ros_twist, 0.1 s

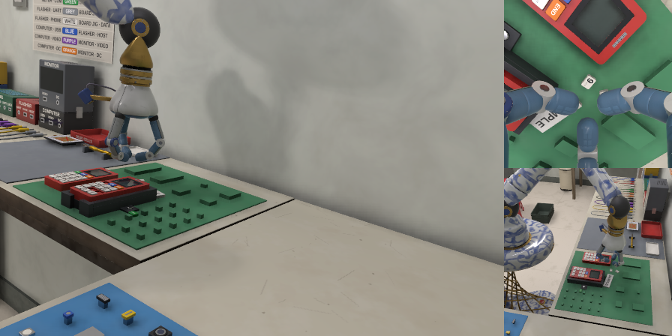R 512 -95 904, -2 0 -100, 99 11 -2, 18, tips 0 -17 133, 15 9 133, -15 8 133. Base. Camera -83 -678 1122, 86 45 -24, 49 -86 13

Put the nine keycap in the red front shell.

twist: {linear: {x: 0.001, y: 0.000, z: -0.004}, angular: {x: 0.00, y: 0.00, z: -0.07}}
gripper: {position: 0.018}
thumb: {thumb_x: 0.000, thumb_y: 0.000, thumb_z: 0.000}
index: {index_x: 0.000, index_y: 0.000, index_z: 0.000}
middle: {middle_x: 0.000, middle_y: 0.000, middle_z: 0.000}
cmd_vel: {linear: {x: 0.000, y: 0.000}, angular: {z: 0.00}}
